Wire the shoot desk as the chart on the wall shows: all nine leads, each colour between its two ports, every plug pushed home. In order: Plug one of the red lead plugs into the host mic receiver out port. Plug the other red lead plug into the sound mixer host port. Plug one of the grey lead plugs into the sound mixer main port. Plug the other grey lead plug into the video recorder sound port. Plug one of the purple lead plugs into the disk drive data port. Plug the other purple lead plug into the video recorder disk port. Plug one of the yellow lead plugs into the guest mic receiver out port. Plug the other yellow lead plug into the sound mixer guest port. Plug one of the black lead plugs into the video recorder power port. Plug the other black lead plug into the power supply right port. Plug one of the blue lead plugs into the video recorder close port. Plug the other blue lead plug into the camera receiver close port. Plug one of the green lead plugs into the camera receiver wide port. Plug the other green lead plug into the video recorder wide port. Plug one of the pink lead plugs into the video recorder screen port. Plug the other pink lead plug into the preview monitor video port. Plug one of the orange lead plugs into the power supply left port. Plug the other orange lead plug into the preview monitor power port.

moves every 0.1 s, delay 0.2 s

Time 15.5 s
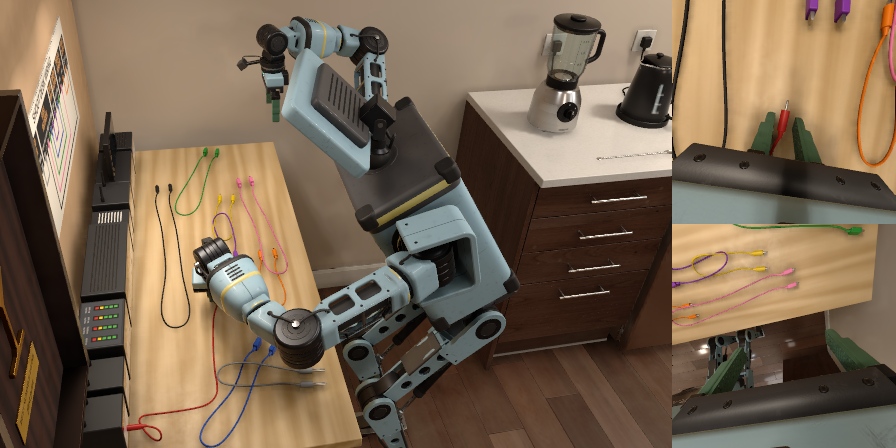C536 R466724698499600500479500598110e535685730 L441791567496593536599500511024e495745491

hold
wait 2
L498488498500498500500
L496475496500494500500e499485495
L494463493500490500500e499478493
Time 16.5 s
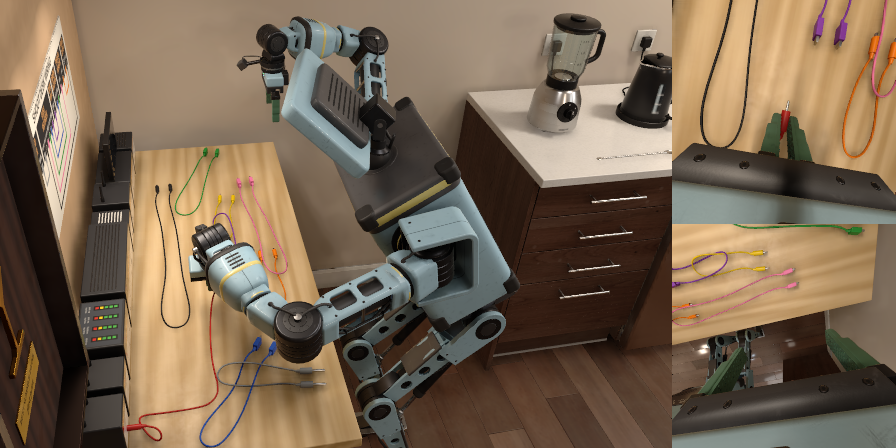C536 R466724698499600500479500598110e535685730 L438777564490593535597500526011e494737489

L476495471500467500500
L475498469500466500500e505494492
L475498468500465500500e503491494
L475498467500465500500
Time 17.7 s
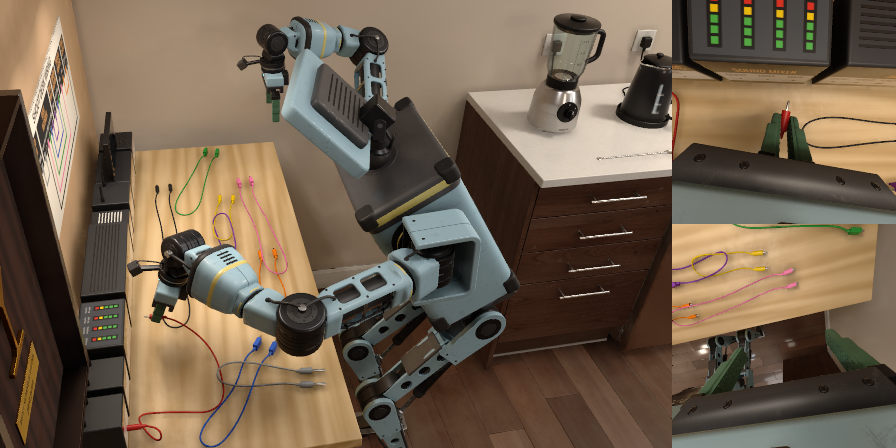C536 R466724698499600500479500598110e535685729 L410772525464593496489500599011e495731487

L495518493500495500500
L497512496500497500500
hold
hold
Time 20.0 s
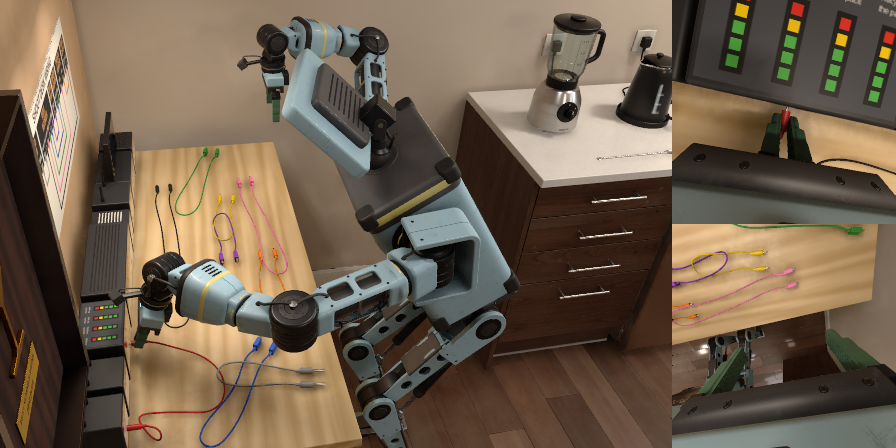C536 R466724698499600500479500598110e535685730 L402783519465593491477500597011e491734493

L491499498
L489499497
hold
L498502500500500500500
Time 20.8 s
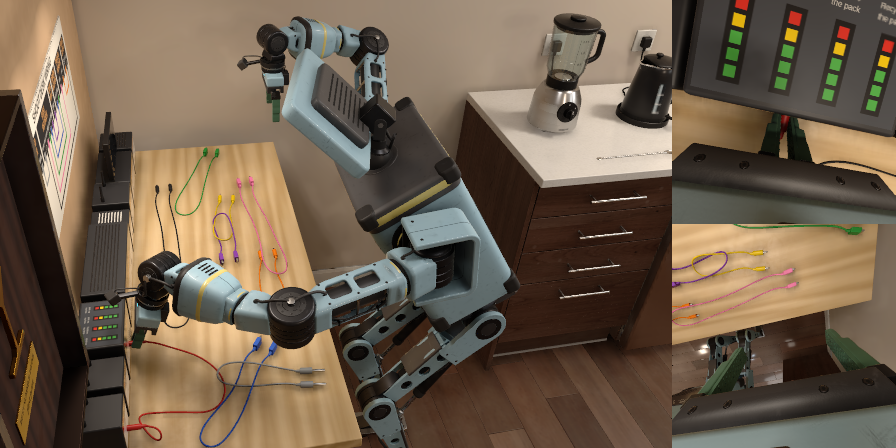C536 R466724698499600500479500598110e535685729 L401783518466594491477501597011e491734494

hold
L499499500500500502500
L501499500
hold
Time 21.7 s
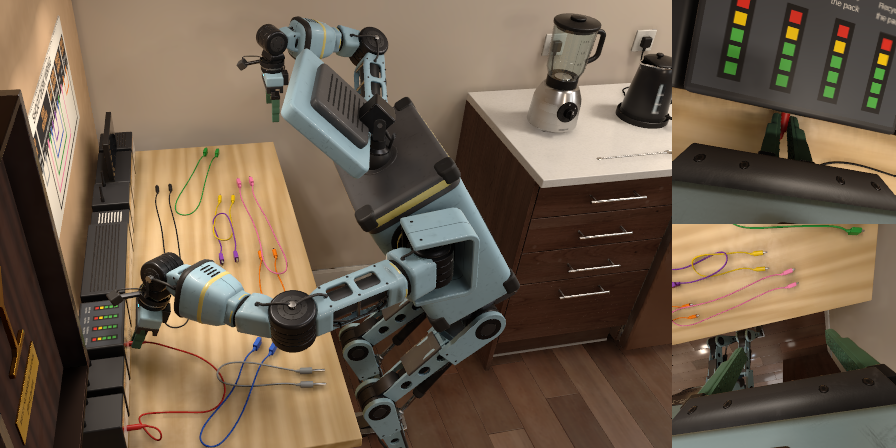C536 R466724698499600500479500598110e535685730 L401783518464593491477500597011e491735493

hold
hold
hold
L502494500500502500500
L505482500500505500500
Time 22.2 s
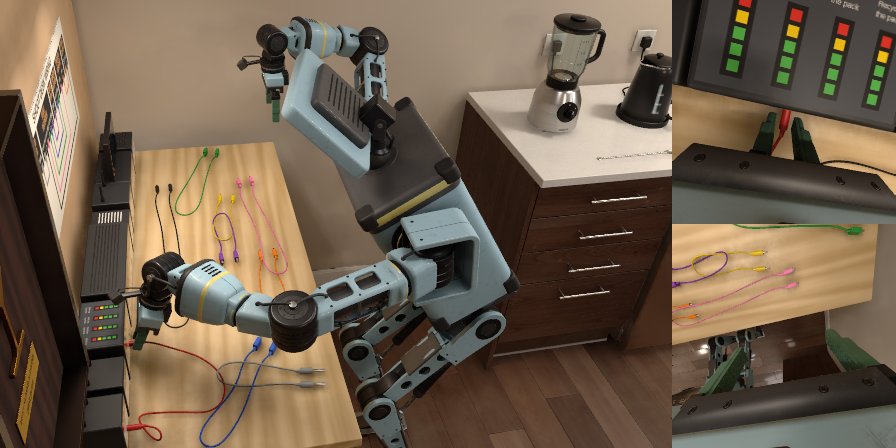C536 R466724698499600500479500598110e535685730 L401782518464593491477501597023e491735493

L511473499501511500500
L519470499501519500500
L525477498500526500506
L528488498500530500500e519497472
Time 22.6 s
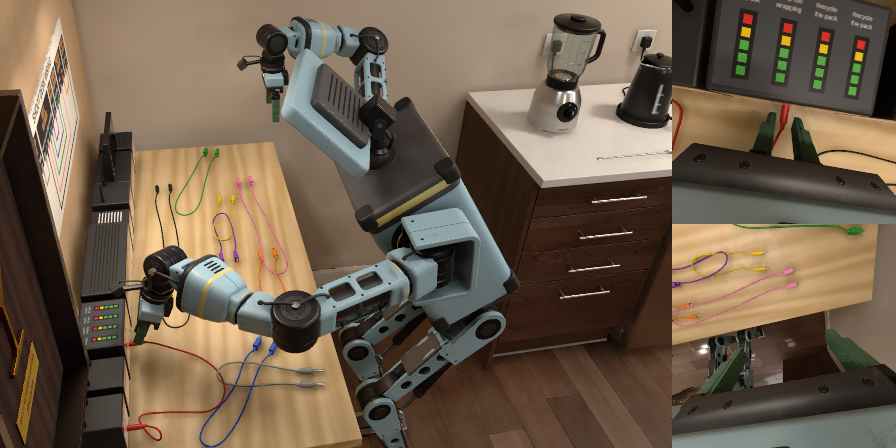C536 R466724698499600500479500598110e535685730 L404776518463593494485500599023e493732489

L531498499500532499500e521501473
L533500499500534500500e521503475
L534501498500535500500e522505477
L535500498500535499500e521504480
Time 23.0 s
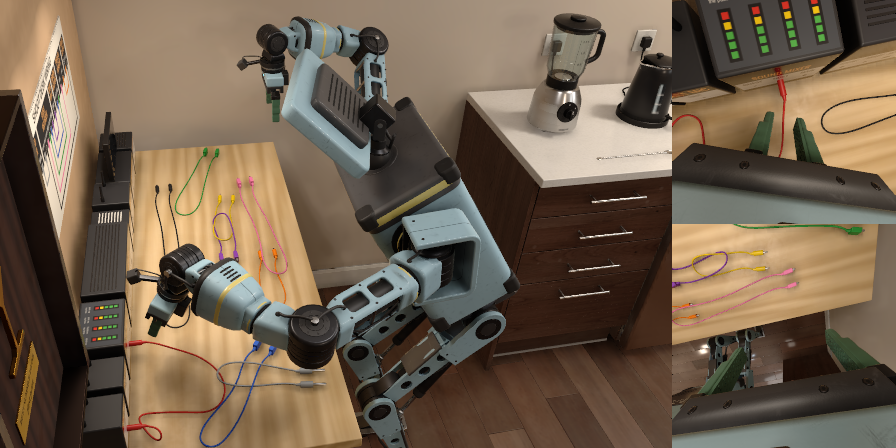C536 R466724698499600500479500598110e535685730 L415769518464593510527501596029e502731478

L535501498500536499500e519504483
L535500498500536500500e516503486
L536501497500535500500e516503487
L536501496500535499500e513501490
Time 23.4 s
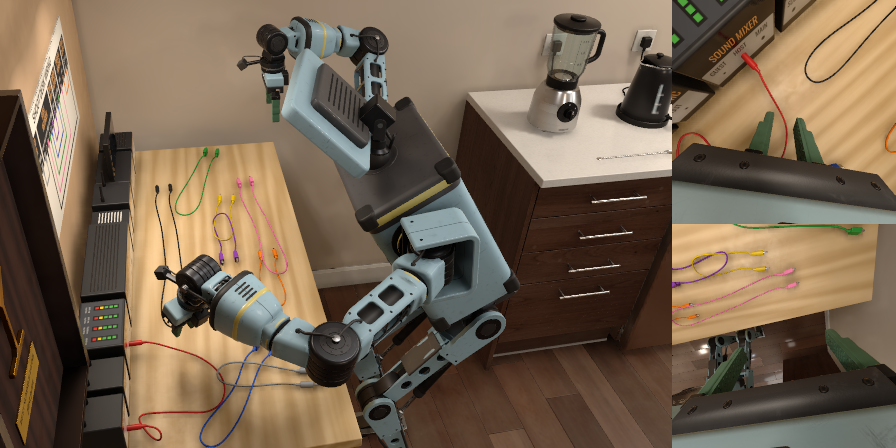C536 R466724698499600500479500598110e535685730 L430769518474593526572501569029e512733469

L536500496500536499500
L535500496500536500500
L536501496500535500500
L536500495500535499500
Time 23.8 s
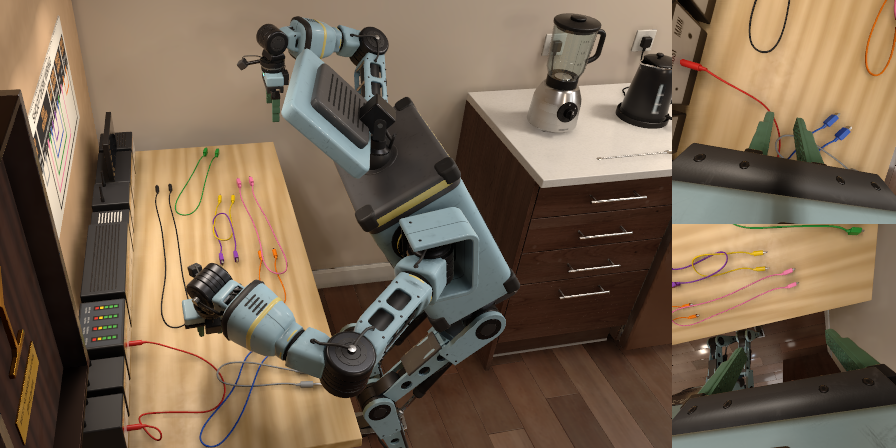C536 R466724698499600500479500598110e535685730 L448769517493593536599501516029e520734463

L536500495500535499500
L536500494500536500500
L536500494499536500500e506497496
L535500494499535500500e506496496
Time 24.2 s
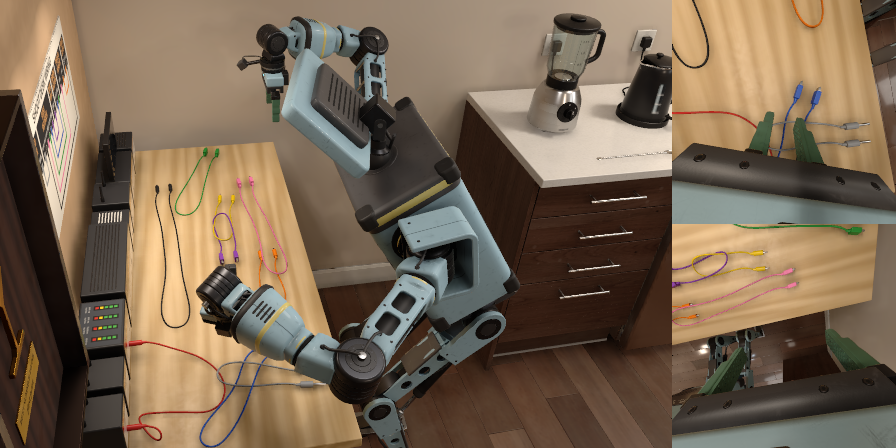C536 R466724698499600500479500598110e535685730 L464770516513593534593501464029e523735461

L534500493500535500500e507498496
L535500492500536500500e507498496
L534501492500535500500e508491495
L532503493500532500500e510491494
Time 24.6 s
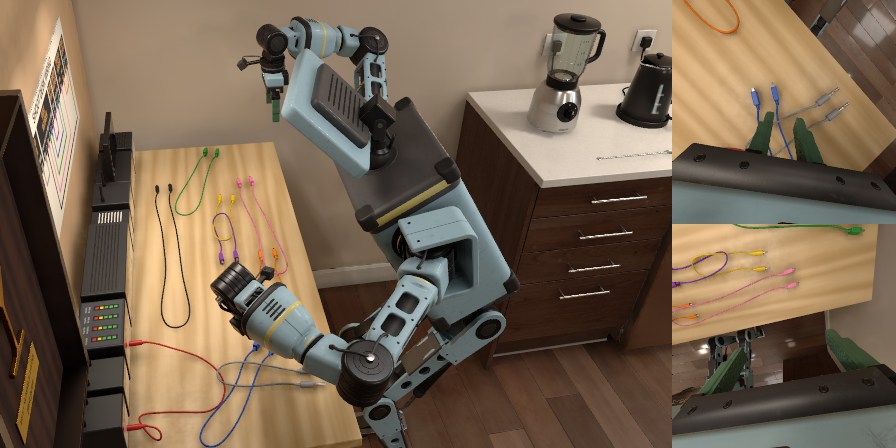C536 R466724698499600500479500598110e535685730 L477770514526593524567501426029e526734460

L528508494500528500500e508491496
L525517494500523499500e510497495
L520522495500517499500
L515522497500511500500
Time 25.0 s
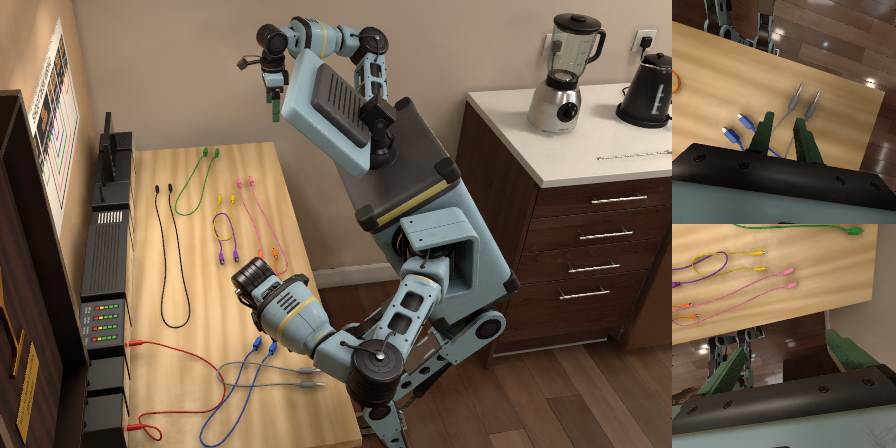C536 R466724698499600500479500598110e535685730 L491771511534594509525500403029e530731457

L509517499500507500500
L504508499
hold
hold
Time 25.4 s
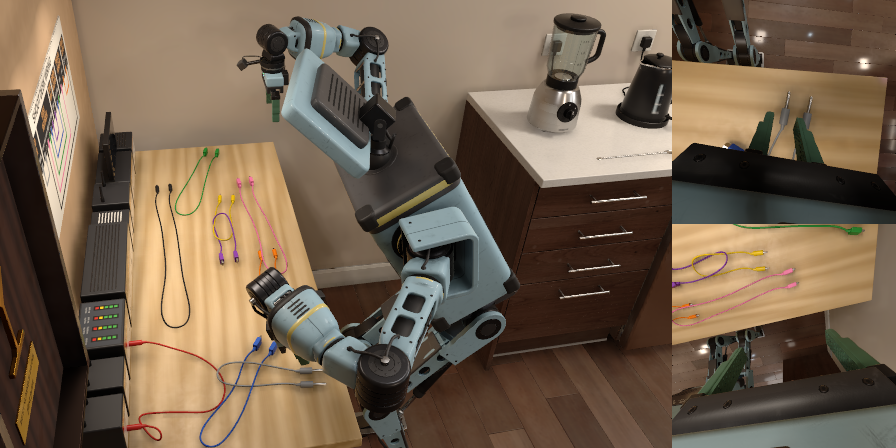C536 R466724698499600500479500598110e535685730 L498780510536593502505500400029e534733456

hold
L502509499500498500500
L503519498500496500500
L503520498
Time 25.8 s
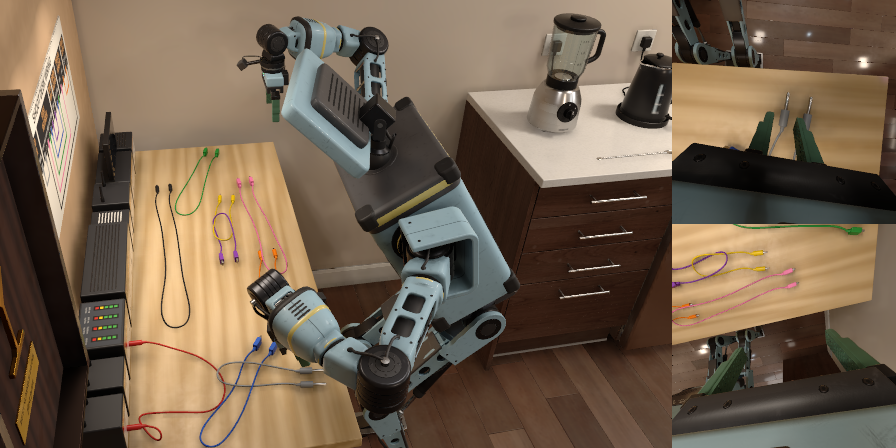C536 R466724698499600500479500598110e535685730 L498781510536593502506500400029e534733456

L501516499
L500514500
L500513500
L501508500
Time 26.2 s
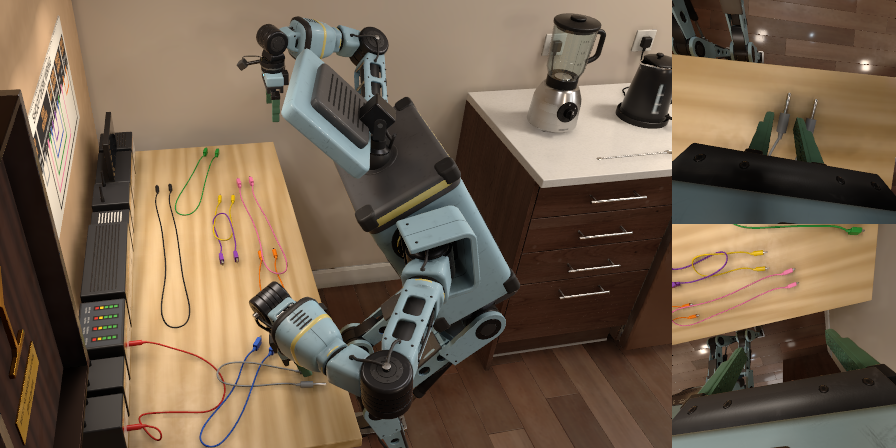C536 R466724698499600500479500598110e535685730 L499789509536593503509500400029e536736456

hold
L500502500500500500471
hold
hold
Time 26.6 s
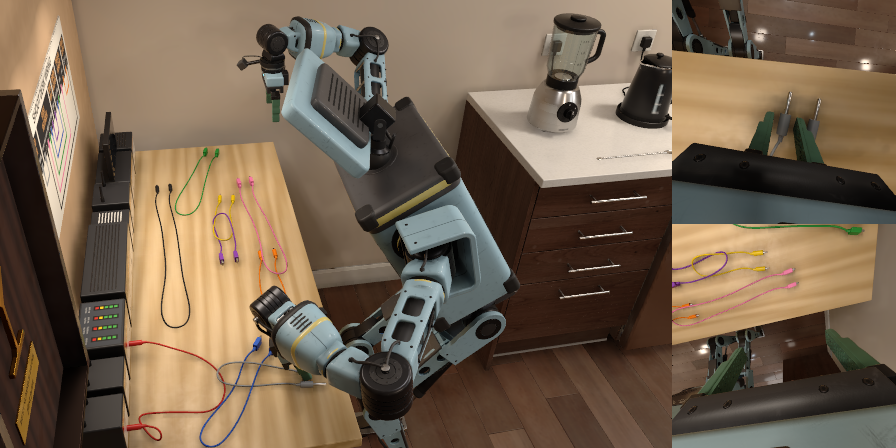C536 R466724698499600500479500598110e535685730 L499791509536593503509499400026e536737456

hold
hold
L501502502
hold
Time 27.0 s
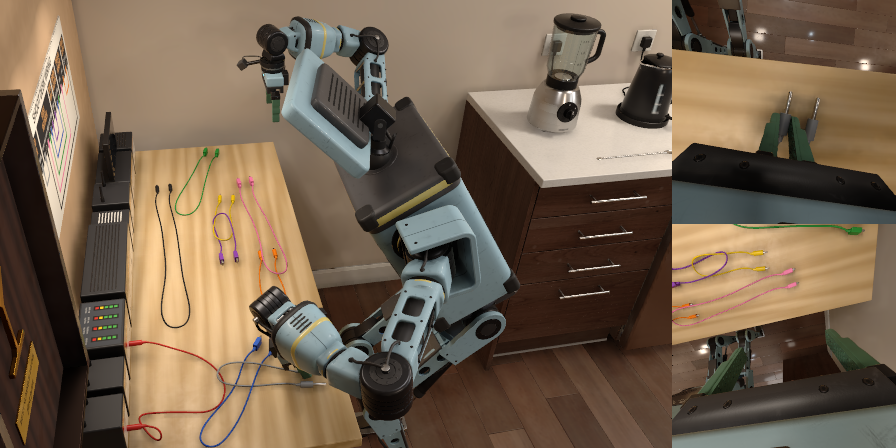C536 R466724698499600500479500598110e535685729 L499791509536593503509499400014e536737456

hold
L498488503501496500500
L496474504501492500500e499488499
L491460504500487500500e497483499
L487455505500482500500e493483502
L481464508500477499500e492488502
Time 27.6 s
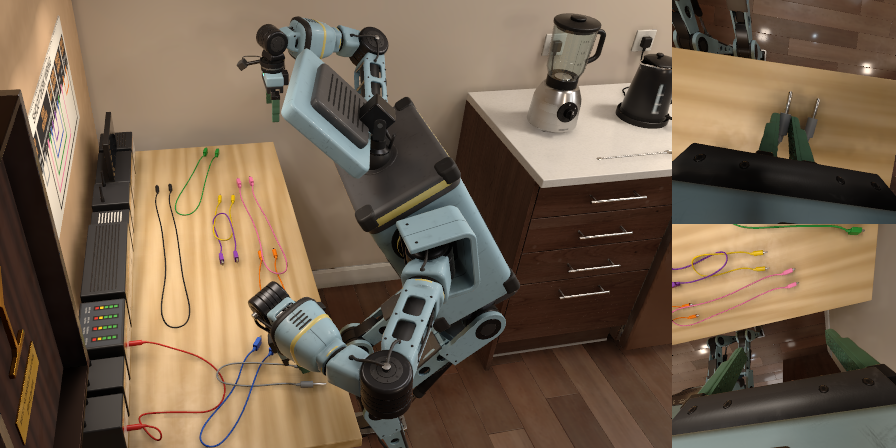C536 R466724698499600500479500598110e535685730 L498786510535593505515500401014e536735456

L476479510500473499500e491493503
L470491512500468499500e490497504
L467497513500465500500
L465499513500464500500
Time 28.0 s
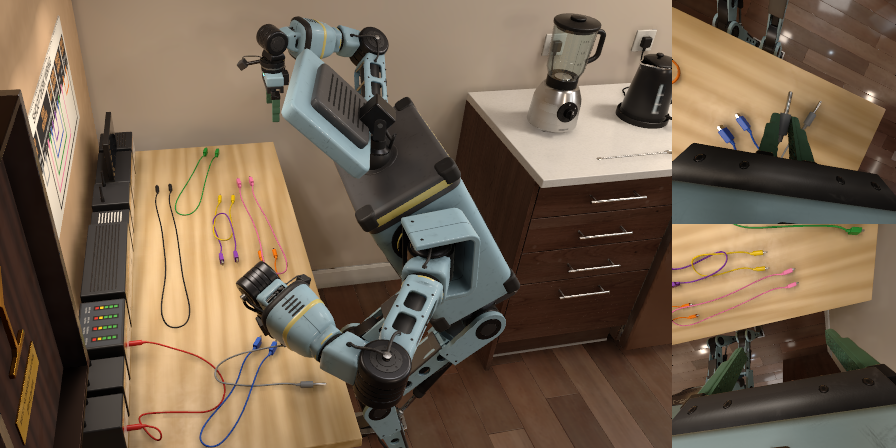C536 R466724698499600500479500598110e535685730 L490771513532593517546500411014e532730456

L465499513501463500500
L464500513501463500500
L464500512500463500500e492497504
L464499512500463500500
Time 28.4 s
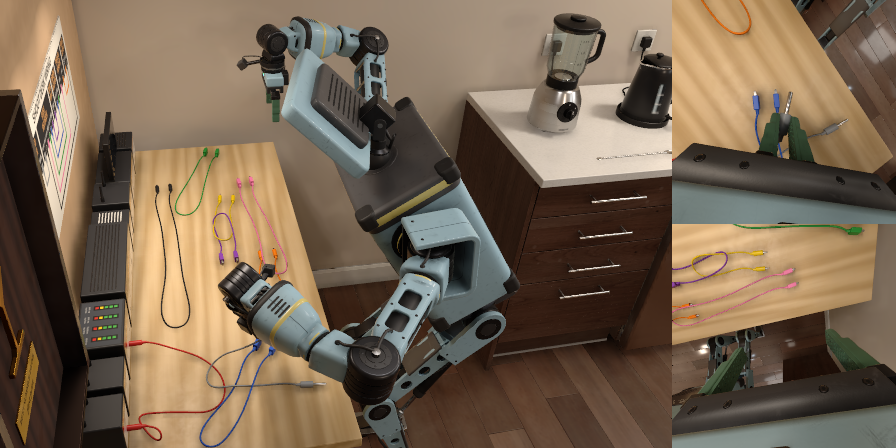C536 R466724698499600500479500598110e535685729 L475770518520593531585500447014e528730458

L463498511500463500500
L463499511500463500500
L464499511500463501500
L464499510500462501500e488495508
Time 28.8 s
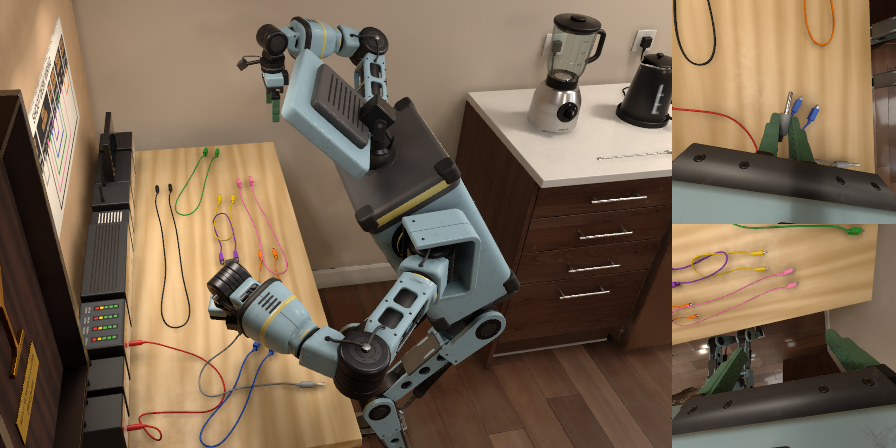C536 R466724698499600500479500598110e535685729 L459770522500593537600499500014e523729461

L464499509501462500500e484493511
L464499509501463500500
L464499509500463500500
L464498509500463501500
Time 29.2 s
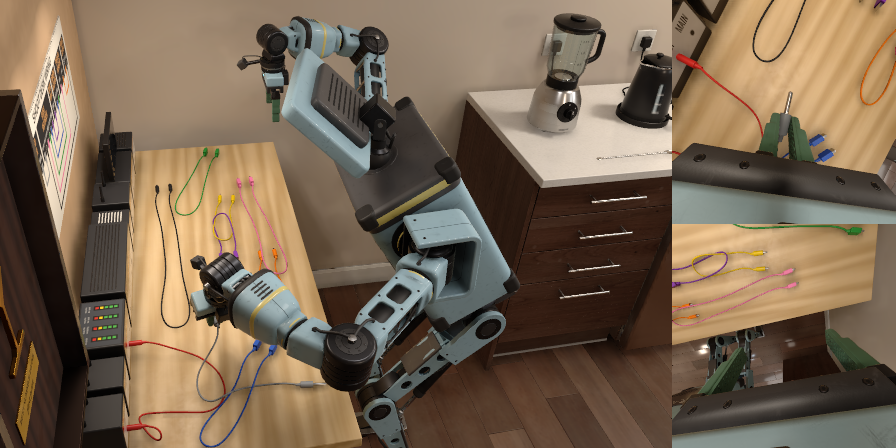C536 R466724698499600500479500598110e535685729 L441769526478593531581499559014e514727466

L465499508500463501500
L466499507500463501500e475492526
L467500507500464500500e476491528
L470503507500467500500
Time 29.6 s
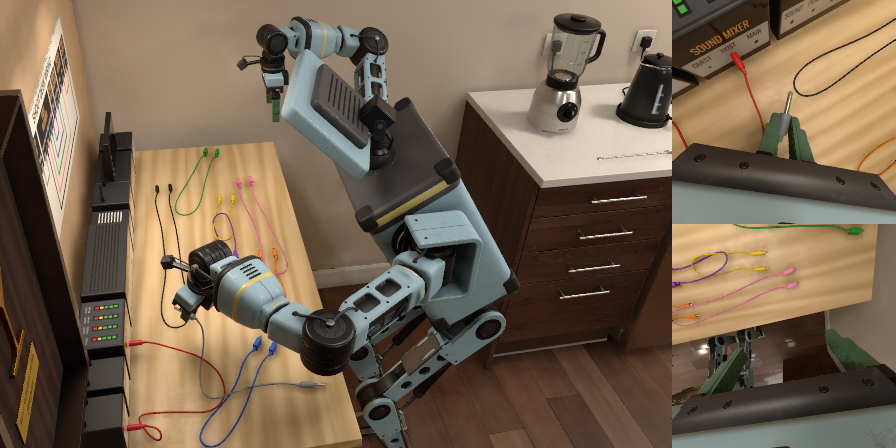C536 R466724698499600500479500598110e535685729 L428769529466592517544500590014e507726473

L474509506499472500500
L480514504499479501500
L484519503500485501500
L488521503500489500500
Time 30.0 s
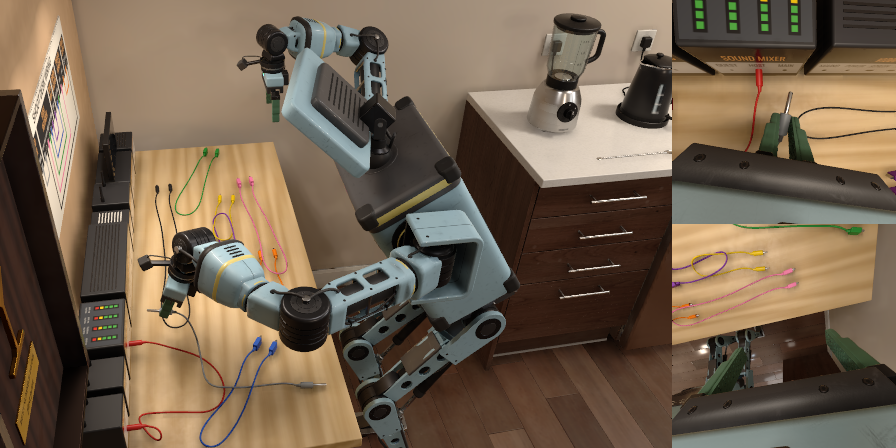C536 R466724698499600500479500598110e535685730 L413771532462592497493500600014e494725487

L491519503500493500500
L495512502
L498504500500499500500
hold
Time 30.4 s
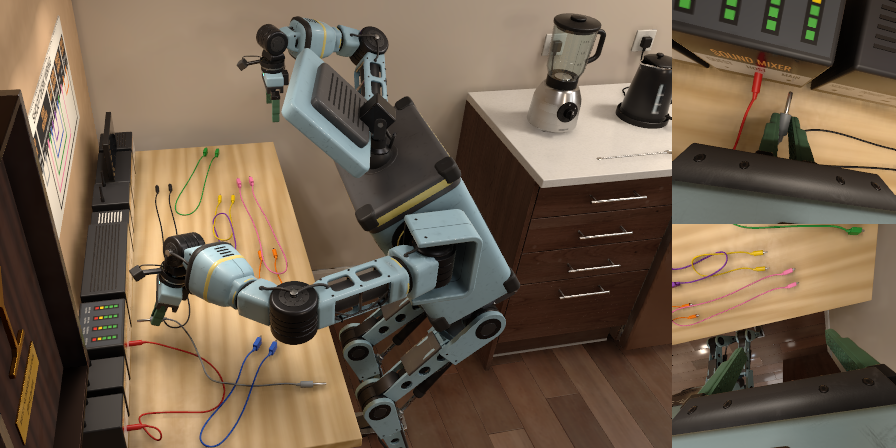C536 R466724698499600500479500598110e535685730 L408779533462592491478500598014e491728493

L501500500
hold
L499502499
L497503498
L497504498500499501500
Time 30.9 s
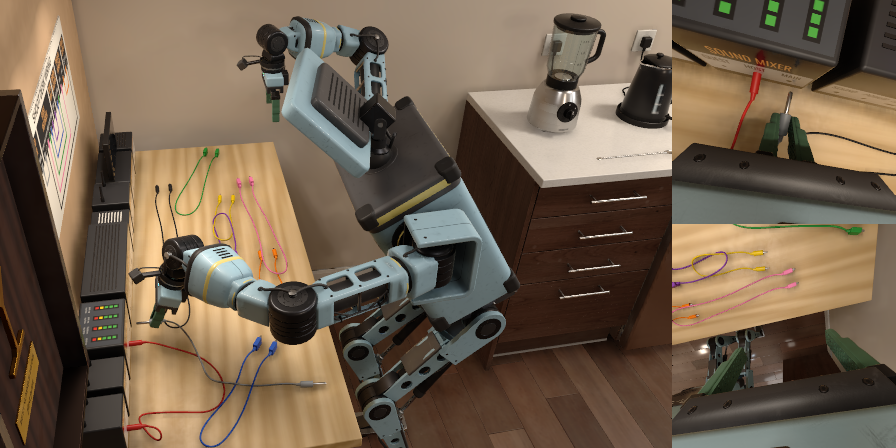C536 R466724698499600500479500598110e535685730 L408780533462592491478500597014e491729493

L497504498
L497505498
L496504498
L495502498
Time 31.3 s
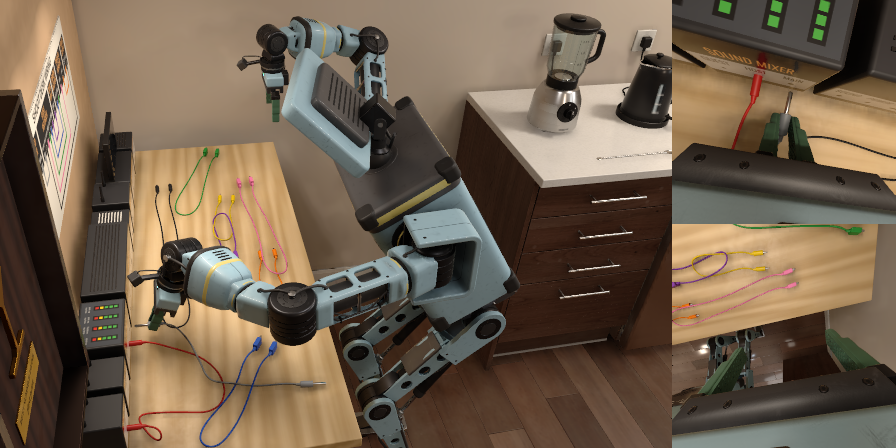C536 R466724698499600500479500598110e535685730 L407781532462592491477500597014e491729493

L495501499
L495501499
L495500499
L494500499
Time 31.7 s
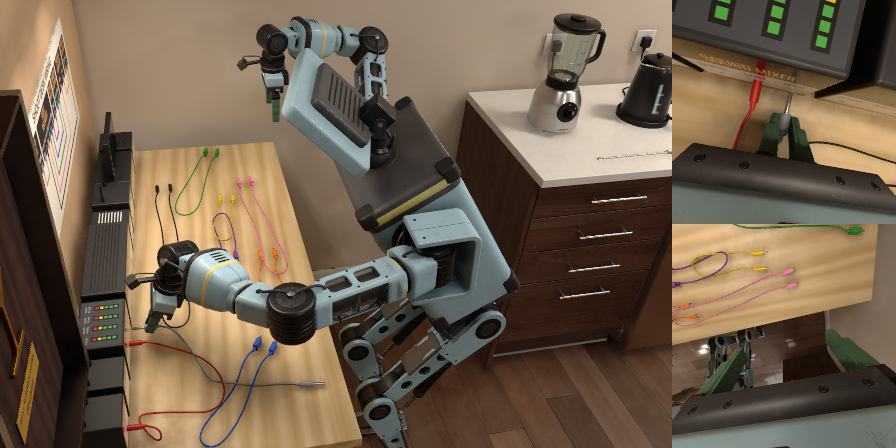C536 R466724698499600500479500598110e535685730 L405783531462592491477500597014e490730494

L494500499
L493499499
L494499499
L495499499
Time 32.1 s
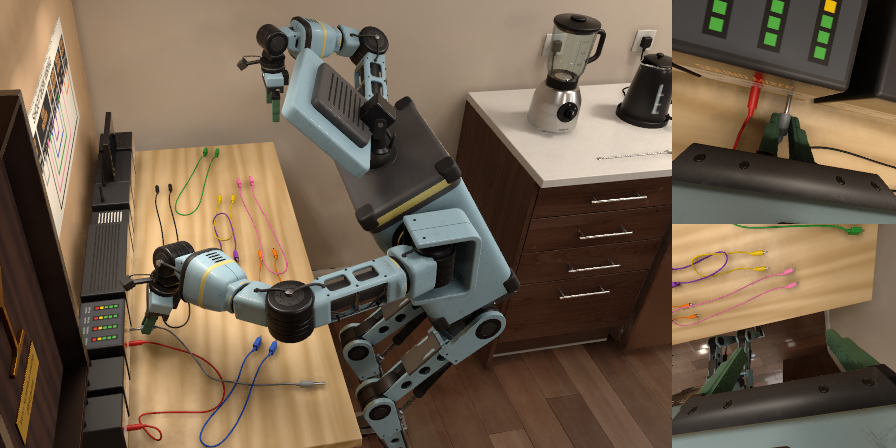C536 R466724698499600500479500598110e535685730 L403783530462592491477500597014e490731496

L494498498
L493499498
L493499498e496496505
L493499498
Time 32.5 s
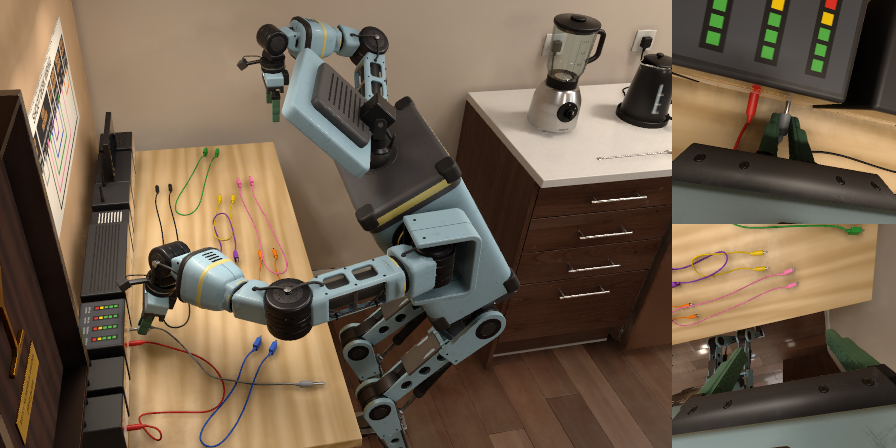C536 R466724698499600500479500598110e535685730 L401783530463592491477500597014e488731498

L492499498
L491499498
L490499497
L491499497
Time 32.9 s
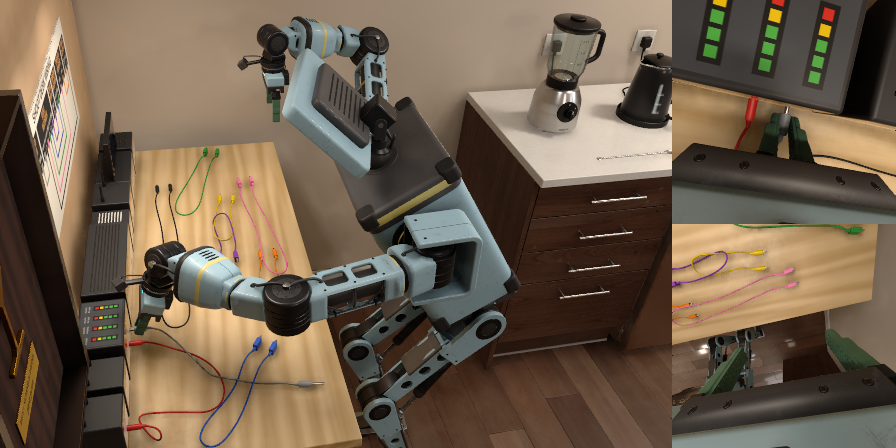C536 R466724698499600500479500598110e535685730 L399783529463593491477500597014e488730500

L491499497
L491499497
L491499497
hold
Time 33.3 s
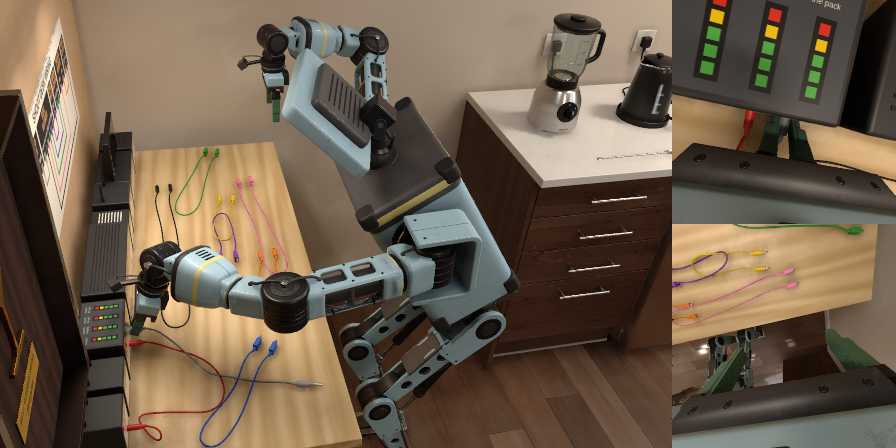C536 R466724698499600500479500598110e535685730 L397783529463593491477500597014e487730502

hold
L496499499
L501500500
L502499500
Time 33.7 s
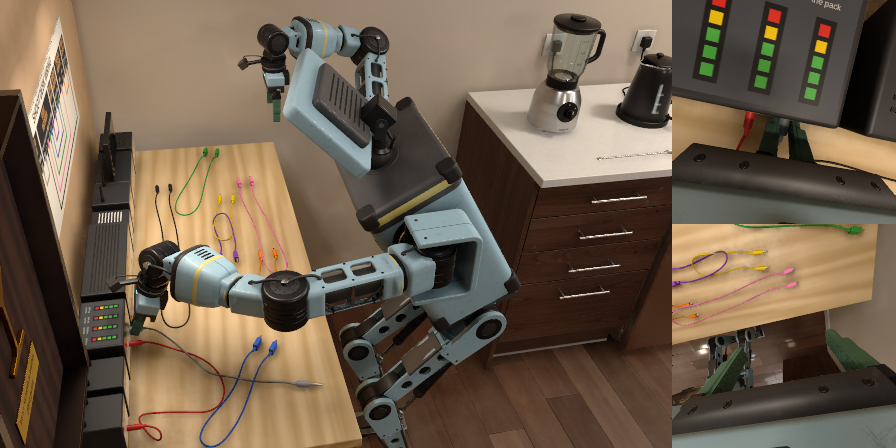C536 R466724698499600500479500598110e535685730 L397783529464593491477500597014e487730502

hold
L501499500
hold
L500500500
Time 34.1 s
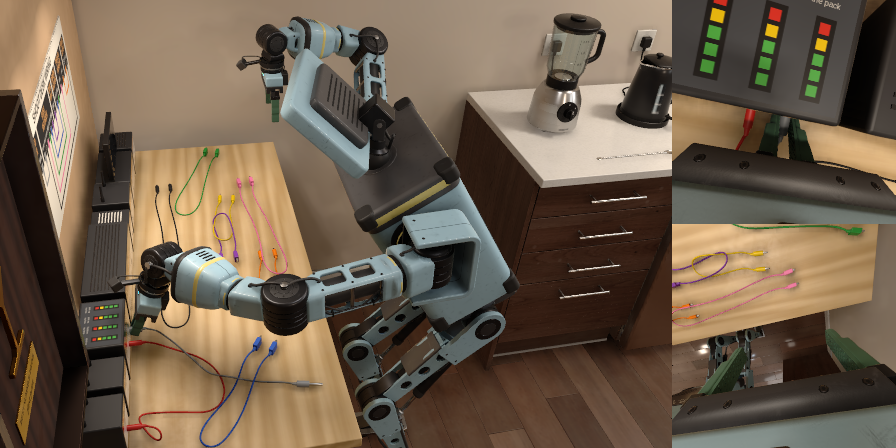C536 R466724698499600500479500598110e535685730 L397783529462592491477500597014e487730500

hold
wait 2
L501500500500500500514
L501500500500500500512
hold
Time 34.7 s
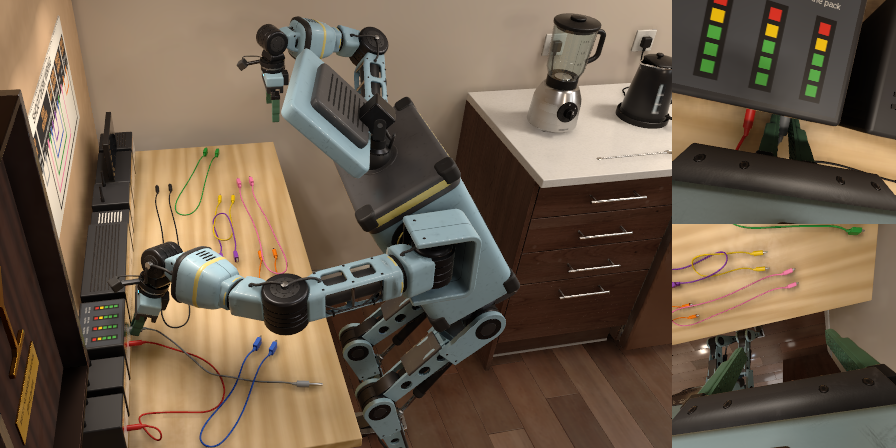C536 R466724698499600500479500598110e535685730 L397783529462592491477500597014e487730501

hold
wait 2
L500499500
L504490499500502500500
L508478499499505500500
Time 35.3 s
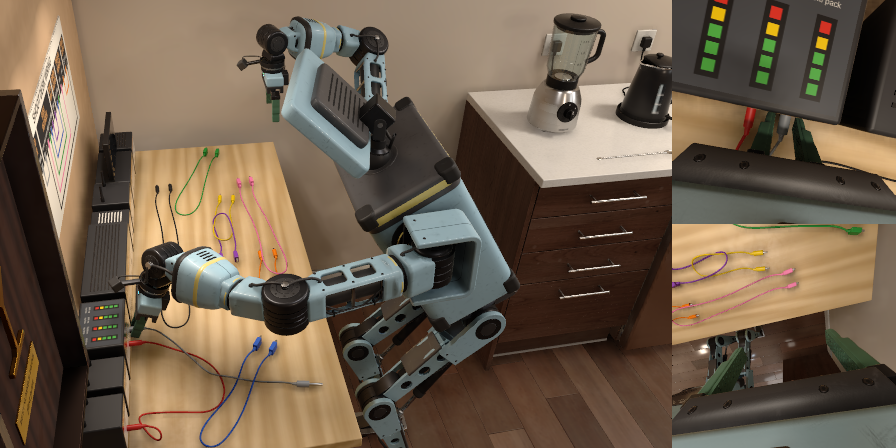C536 R466724698499600500479500598110e535685730 L397783529462592491477500597026e487730500

L516470499499512500500
L524470499500519500503
L530479497500525499500
L534491497500529499500e523497464
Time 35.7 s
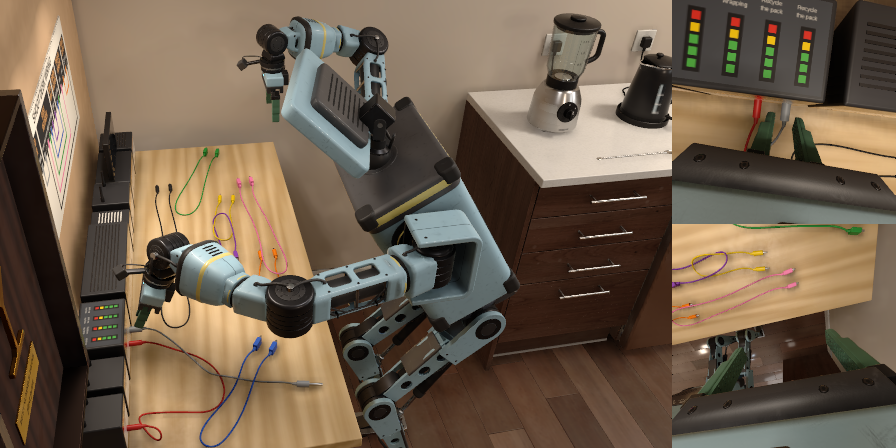C536 R466724698499600500479500598110e535685730 L404772529461592497494501600028e492726492

L538498498500532499500
L542500497500535499500
L544501497500536499500
L544501497500536499500
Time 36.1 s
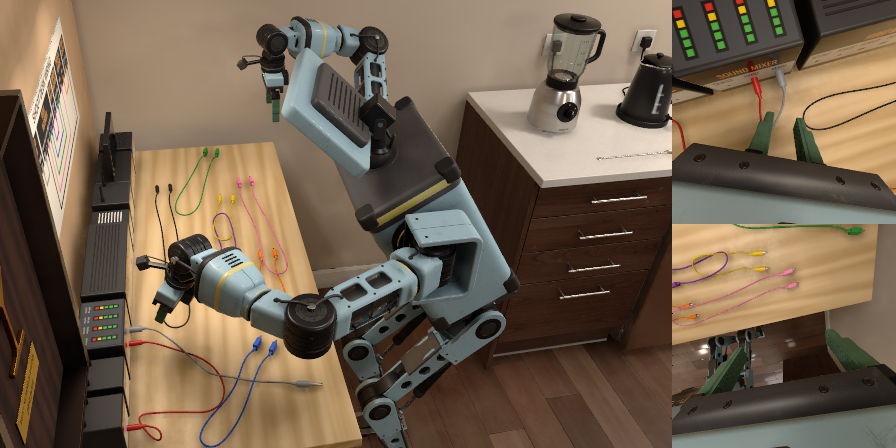C536 R466724698499600500479500598110e535685730 L420769528464592514539501592029e502726477

L544501497500536499500
L545501496500536499500e524502479
L545501496500536499500e522500482
L545500495500536499500
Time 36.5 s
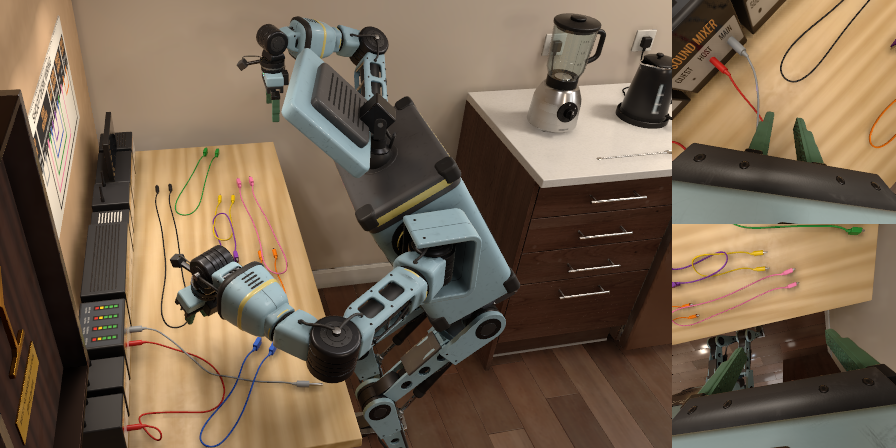C536 R466724698499600500479500598110e535685730 L437769528475593528576501564029e511728469

L545501495500536499500
L544501495499536499500
L543502495499534499500
L541503494500532499500
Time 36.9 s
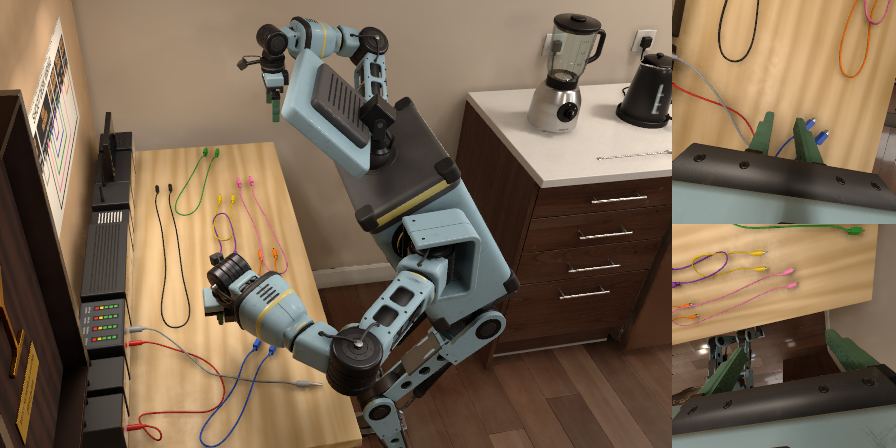C536 R466724698499600500479500598110e535685730 L458770526495593536599501510029e522729461

L536511494500527499500e513502493
L530520496500521499500
L522524497500514500500
L515523497500509500500
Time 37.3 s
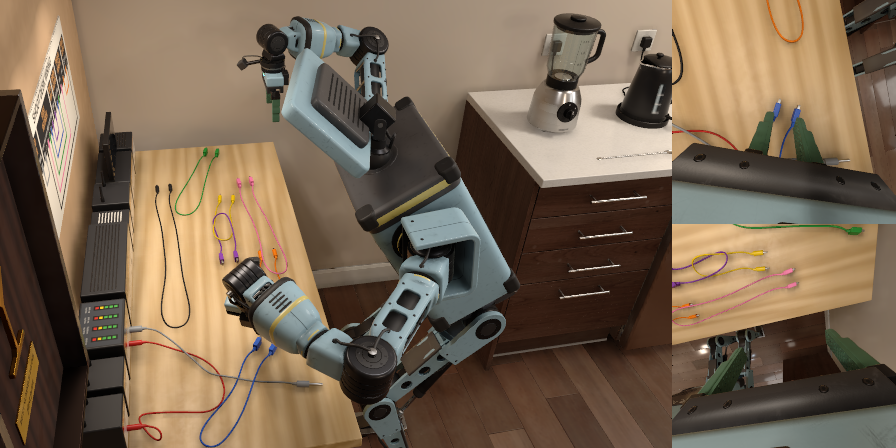C536 R466724698499600500479500598110e535685730 L474774525510593535595500470029e528731458

L508514498
L503505500
L500501500499501500500
hold
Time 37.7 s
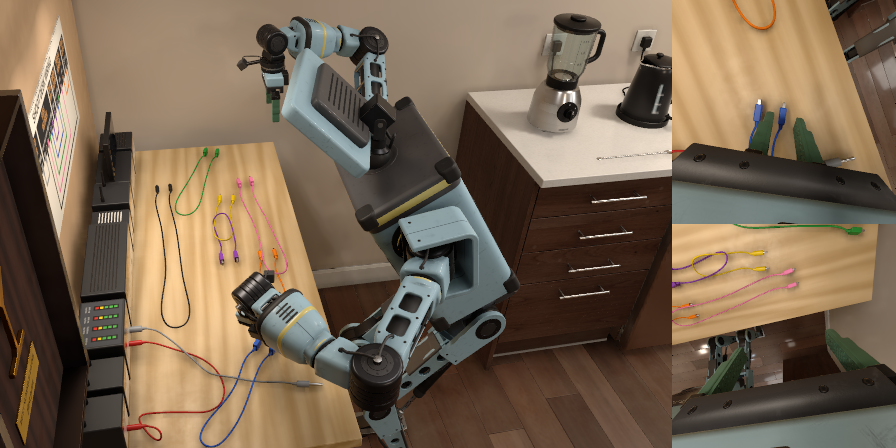C536 R466724698499600500479500598110e535685730 L478780524513593534593500463029e531734457

L499500500500500500500
hold
L501507501500496500500
L501516502500493500500
